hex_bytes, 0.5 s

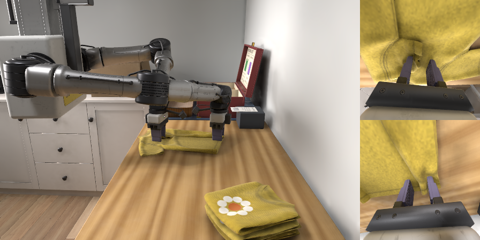R 150 410 1062, 0 100 0, 31 0 95, 33. L -92 410 1060, 0 100 0, -31 0 -95, 33. Base. Camera 427, 0 31 95, 100 1 0

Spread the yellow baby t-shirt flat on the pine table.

8037C87FF800800800A5B7FB848800800800800A57800800800
